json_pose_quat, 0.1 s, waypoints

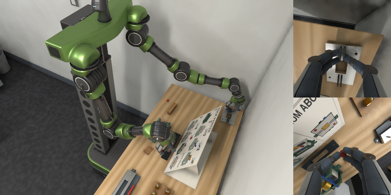R 482 -180 116, -7 -10 -99, -56 -82 12, 4, tips 0 -11 144, 12 10 146, -12 10 146. L 747 393 25, -10 -1 -99, 99 6 -10, 7, tips 0 12 144, 12 -12 146, -12 -12 146. Base. Camera 685 -773 1229, -32 60 -74, 88 48 1
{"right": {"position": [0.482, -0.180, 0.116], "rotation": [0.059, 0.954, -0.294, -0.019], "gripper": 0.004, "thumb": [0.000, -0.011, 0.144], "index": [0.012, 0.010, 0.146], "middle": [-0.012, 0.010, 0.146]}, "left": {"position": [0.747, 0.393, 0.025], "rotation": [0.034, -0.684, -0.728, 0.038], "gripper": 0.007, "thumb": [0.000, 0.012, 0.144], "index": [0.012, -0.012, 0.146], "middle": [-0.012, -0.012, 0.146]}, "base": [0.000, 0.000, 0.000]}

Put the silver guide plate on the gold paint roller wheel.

{"right": {"position": [0.481, -0.180, 0.116], "rotation": [0.057, 0.954, -0.294, -0.021], "gripper": 0.000, "thumb": [0.000, 0.001, 0.139], "index": [0.012, 0.000, 0.141], "middle": [-0.012, -0.001, 0.142]}, "left": {"position": [0.736, 0.397, 0.093], "rotation": [0.034, -0.684, -0.728, 0.033], "gripper": 0.000, "thumb": [0.000, -0.023, 0.120], "index": [0.012, 0.019, 0.129], "middle": [-0.012, 0.017, 0.129]}, "base": [0.000, 0.000, -0.001]}
